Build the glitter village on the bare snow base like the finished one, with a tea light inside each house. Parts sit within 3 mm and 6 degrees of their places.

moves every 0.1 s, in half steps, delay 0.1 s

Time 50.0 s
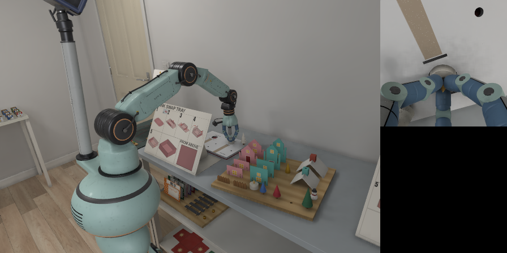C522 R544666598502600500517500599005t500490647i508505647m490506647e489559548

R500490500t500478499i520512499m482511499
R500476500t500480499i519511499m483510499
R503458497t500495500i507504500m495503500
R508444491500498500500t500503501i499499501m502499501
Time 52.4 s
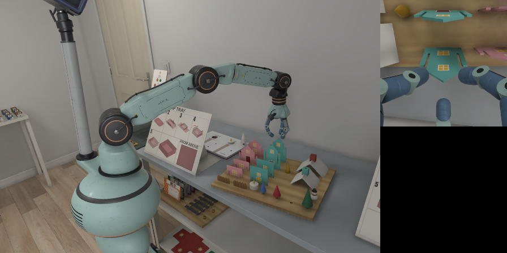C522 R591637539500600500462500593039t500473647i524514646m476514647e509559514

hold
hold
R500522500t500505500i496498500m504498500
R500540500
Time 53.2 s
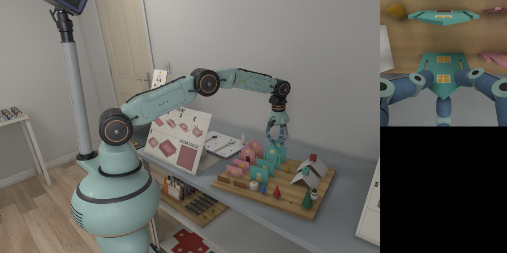C522 R591646539501600499462501593026t500480647i519511647m482510647e510562515

R500500500t500505500i496497500m505497500
Rt500505500i496497500m505497500
Rt500505500i496498500m505497500
Rt500505500i495498500m505497500
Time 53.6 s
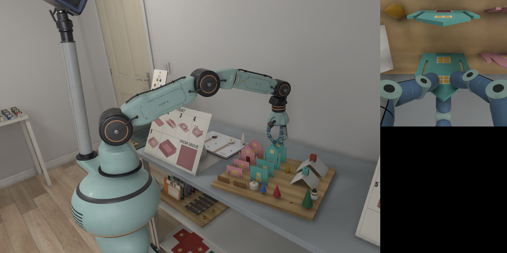C522 R591646539501600499462501593013t500486647i514508647m488507647e510563515

Rt500505500i495498500m505497500
Rt500503500i495497500
Rt500499500i495497500m501500499
Ri495497500
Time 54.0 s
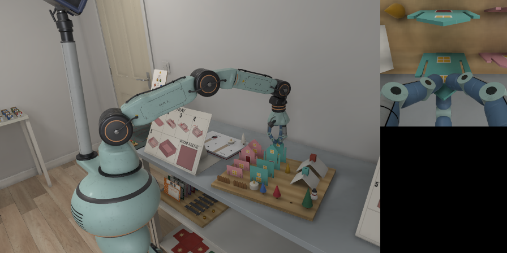C522 R591646539501600499462501593005t500490647i509505647m490506648e510563515

Rt500502499i498499499m504498498
Rt500507498i494497496m509495496
R496500495t500510495i489495492m514492492
R492496490t500512494i486493491m517490490
R493486492
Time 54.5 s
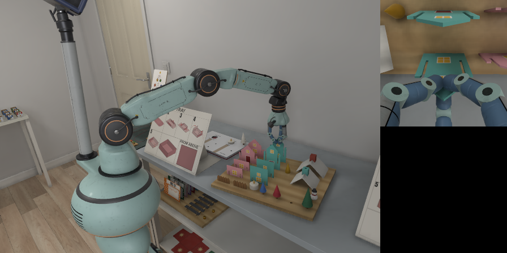C522 R591646538501600499462501593001t500492646i507503646m491505647e510562515

R497476497t500510495
R500464500i488495492
R502460499
R500474500
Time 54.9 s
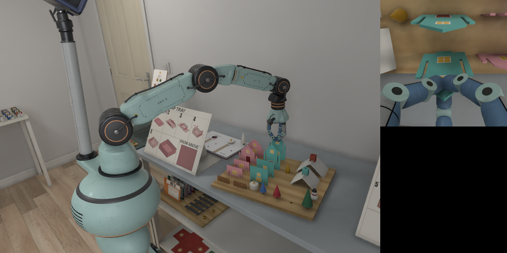C522 R590641537501600499462501593000t500492646i506502646m492505647e508558514

hold
hold
hold
R496482514500502500500
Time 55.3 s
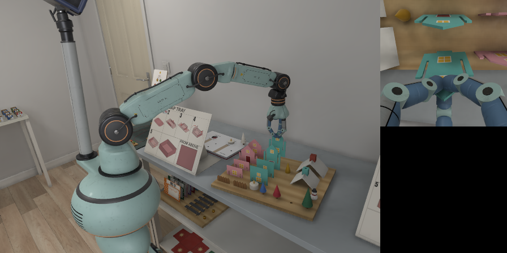C522 R590638537501600499462501593000t500492646i507502645m492505647e508557514

R487466532502504499500i488496494m515489490
R475464559501506497500
R468472580501508497500
R463478592501508497500
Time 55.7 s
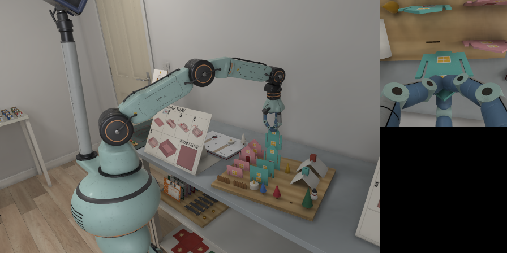C522 R586632547502600500466501594000t500492646i507502646m492505647e506553517

R462484595502510499500
R462486593502510499500
R460488594503510497500
R455488593503510497500
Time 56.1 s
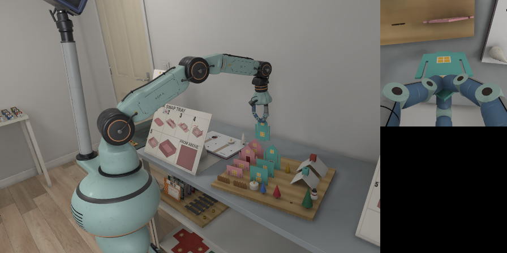C522 R578628567504600501473500596000t500492646i507502646m492505647e501552526

R450490591502510499500
R445490588502510499500i487497493m516489489
R441490581503510497500
R431492572503508497500
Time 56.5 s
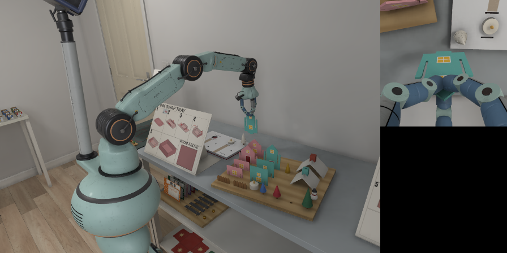C522 R567626587506600502480499598000t500492646i506502646m492505647e494551535

R425498561504508499500
R432516548502508499500
R447536537502506499500
R466560524502504499500
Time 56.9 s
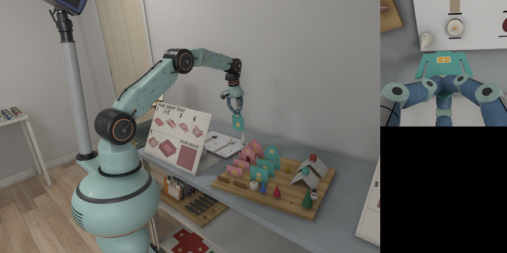C522 R553628599508600503486498599000t500492646i506503646m492505647e486544541

R479574513
R491562505i488498493
R496544501
R500522500
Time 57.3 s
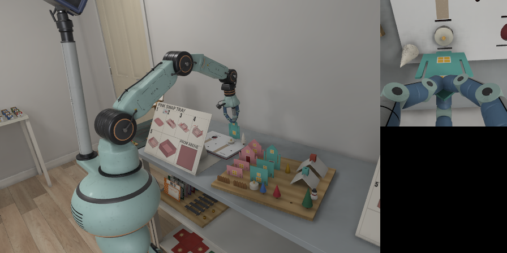C522 R549641602508600504487497599000t500492646i506503646m492505647e485547544

R500508500
hold
hold
R502502499501498502500
R502504499501496502500
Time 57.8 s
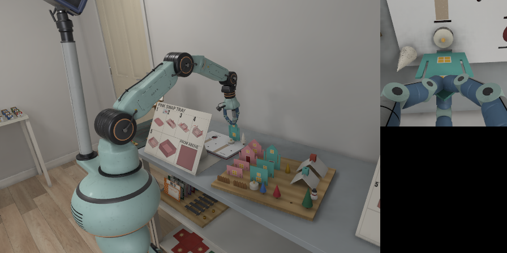C522 R549643602508600504487497599000t500493646i506503646m492505647e485548545

R502506499
R500506500
R500510500i488499494
R497512499
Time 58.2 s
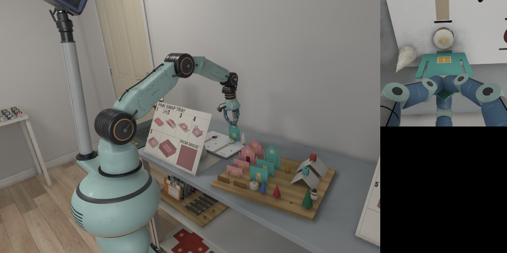C522 R549644602507600505485496599000t500493646i506503646m492505647e486549545

R497512497501500497500
R494514494504500494500
hold
R497508499
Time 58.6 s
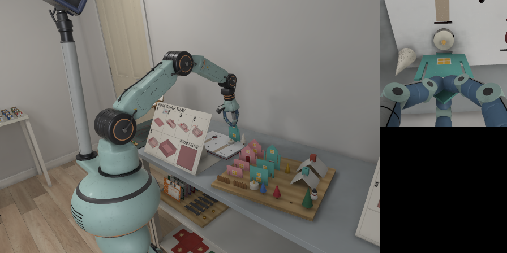C522 R548646601510599507485495599000t500493646i506503646m491505647e485547544

hold
hold
R503496501t500509495i489499495m518489488
R503490501499498503500
R505492503496498506500
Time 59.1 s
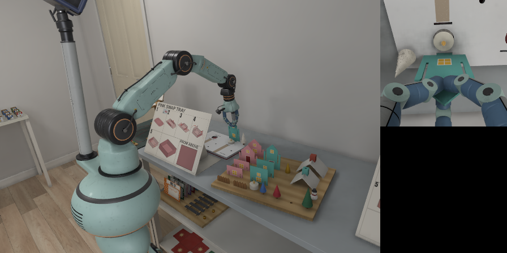C522 R548645601510599507485495599000t500493646i506503646m491505647e485546544

R506496504494498506500
R504500505
hold
hold
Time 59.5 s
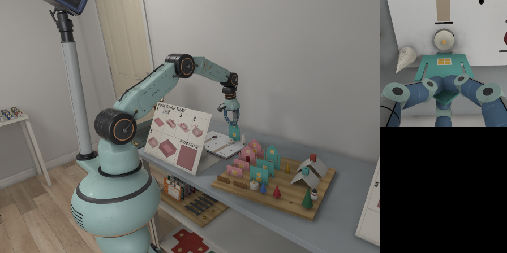C522 R549644602506600504484497599000t500493646i506503646m491505647e486550545

hold
hold
R502502499
R502504499501500502500
R500506500m519490488
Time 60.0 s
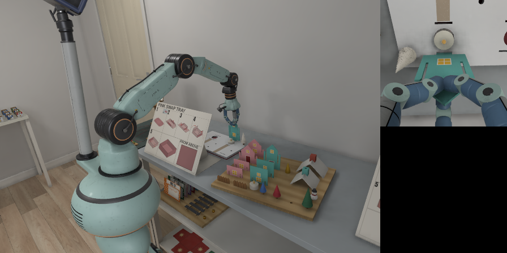C522 R549644602506600504484497599000t500493646i506503646m491505647e486550545

R500508500
R500510500
R499512498502500499500
R497510497505500496500
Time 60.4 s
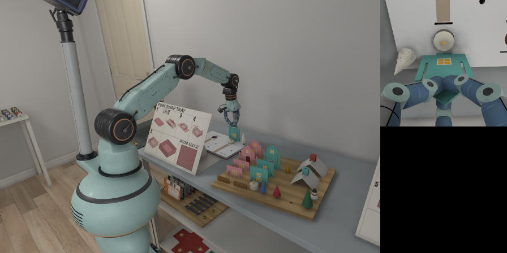C522 R549646602505600504484497599000t500493646i506503646m491505647e487551545

R492506494506500492500
hold
R497500499
hold
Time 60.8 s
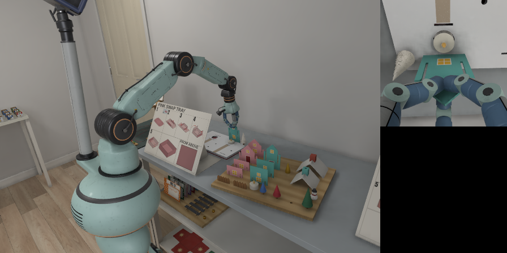C522 R548648601509599507484494599000t500493646i506503646m491505647e485547544

hold
Rt500506497i492499497m515492491
R500502500t500502499i497500499m505497497
Rt500499500i501501500m499500500
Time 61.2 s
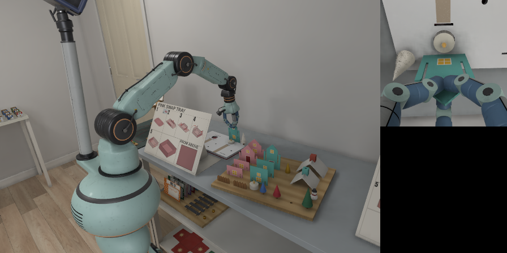C522 R548648601509599507484495599000t500493646i507503646m491505647e485547544

Rt500497500i503502500m498501500
Rt500495500i504503500m496502500
R500498500t500483500i515509500m487508499
R500486500t500482500i516509500m486508498
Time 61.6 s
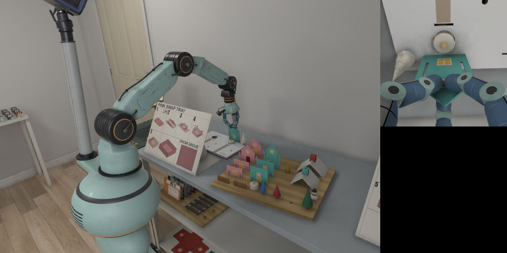C522 R548648601509599507484495599009t500488646i510506646m487507648e485547544

R501474496t500488500i512507500m490506499
R509472476500498500500m496502500
R521474451499496503500i501501501
R532478426497494503500
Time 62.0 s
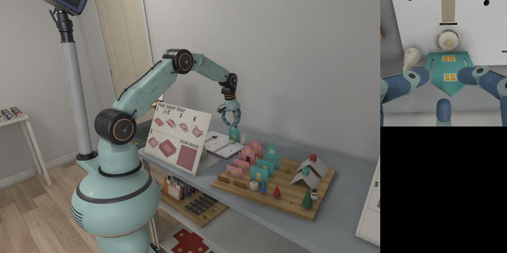C522 R549643598509599507483495598039t500473646i524514646m476514646e485544542

R539484409497492503500
R542488399497492503500
R542490399497492503500
R542490399494492502500
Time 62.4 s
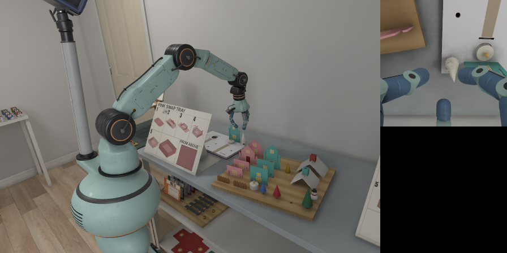C522 R558640578506600506477496597039t500473646i524514647m476514647e489539533

R543490401494492502500
R542492399497492503500
R542492397497492503500
R543492397494490502500
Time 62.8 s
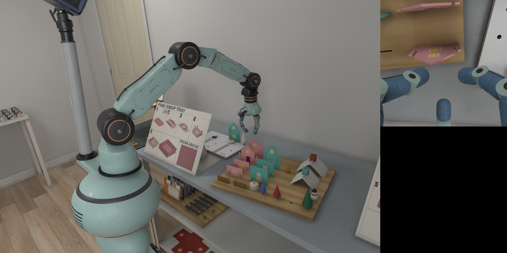C522 R566638556504600503471498596039t500473646i524514647m476514647e493536523

R543492401496490501500
R540496400497492503500
R540498404497492503500
R532506424496494501500
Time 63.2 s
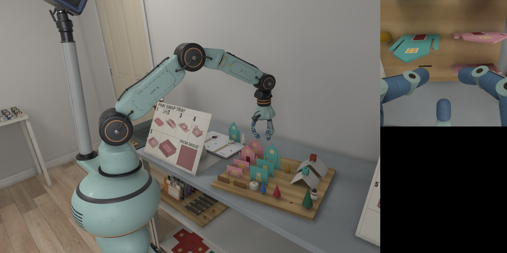C522 R575636534502600501465499594039t500473646i524514647m476514647e498537513

R523512448496496501500
R512508473
hold
R500500500
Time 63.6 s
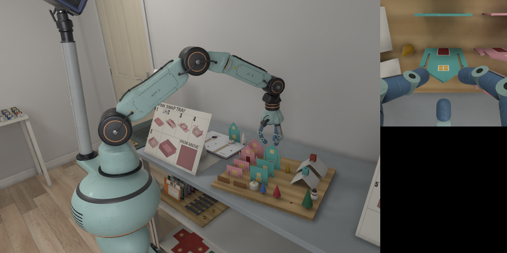C522 R580638524500600499462501593039t500473646i524514647m476514647e502540508

hold
R500504500t500504500i495497500m504498500
R500520500
R498538501t500504501i495497500m504497500
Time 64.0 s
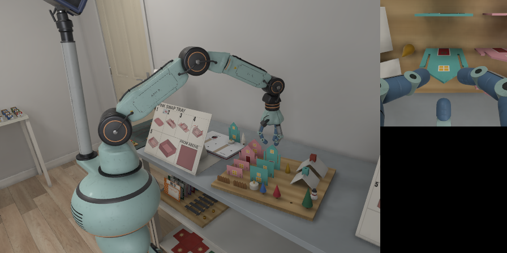C522 R579638524501600499462501593034t500475646i521512647m478513647e502540508

R498540501t500504500i495497499m504497500
R500532500t500505500i495497500m504497500
R500518500t500505500i495497500m505498500
Rt500505500i496497500m505498500
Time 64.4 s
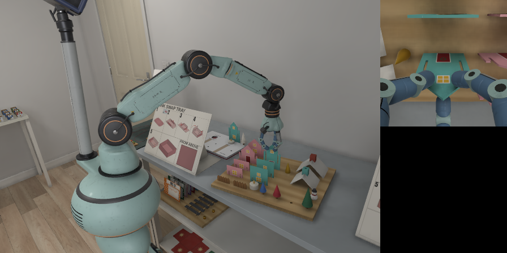C522 R579646524500600499462501593022t500481647i516509647m482510647e504543508

Rt500505500i495497500m505498500
Rt500505500i495497500m505497500
Rt500505500i495497500m505497500
Rt500505500i495497500m505497500
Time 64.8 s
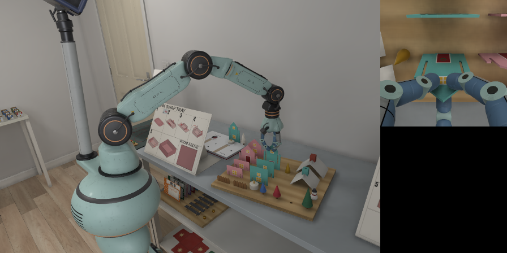C522 R579646524500600499462501593009t500487647i510506647m488507647e504544508

Rt500505500i495497500m505497500
Rt500505500i495498499m501499499
Rt500503498i494498496m506496496
Rt500506495i489495492m512493492
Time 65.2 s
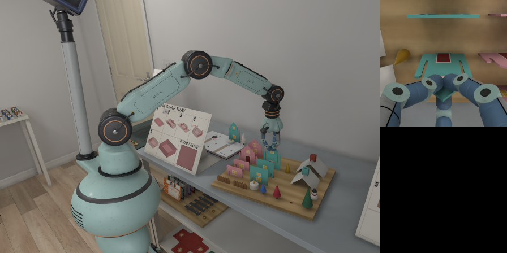C522 R579646524501600499462501593003t500491647i507503648m490506648e504544508

Rt500509494i486493490m516491490
R499500498i486493491
R496498495
R492494490
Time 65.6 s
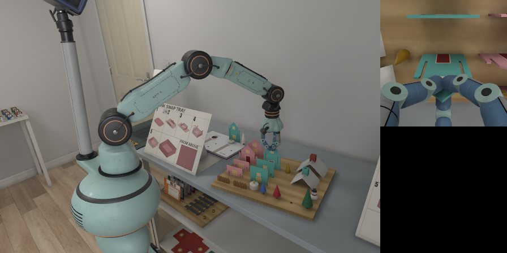C522 R579646524501600499462501593000t500492646i506502646m491505646e504544508

R493486492
R499476496
R500466500
R500462500
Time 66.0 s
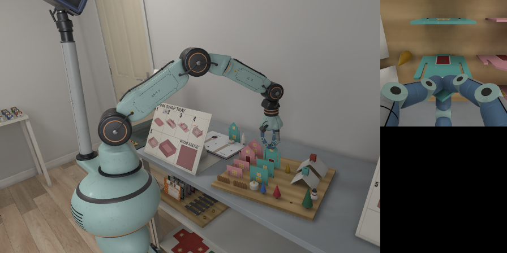C522 R578642522501600499462501593000t500492646i506502646m491505646e502541507

R500472500
hold
hold
hold
R492482513
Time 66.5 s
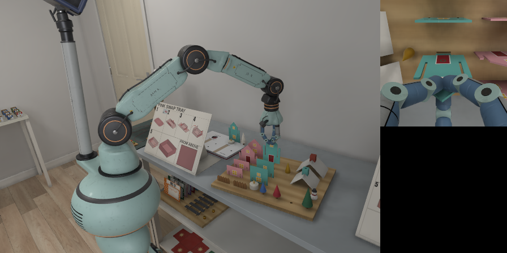C522 R578638522501600499462501593000t500492646i506502646m491505646e501539507

R481464532502502499500
R467458558501506497500
R454464577500506500500
R451468586500506500500
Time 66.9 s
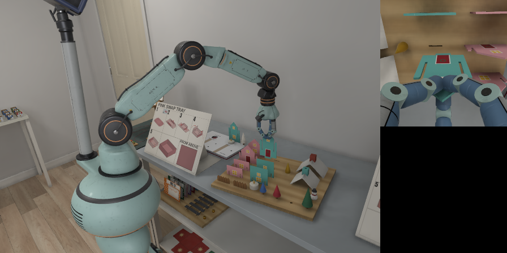C522 R574632529502600500464501593000t500492646i506502646m491505646e497534509

R450472591502508499500
R448478591502508499500
R446480592502508499500
R448480589502508499500
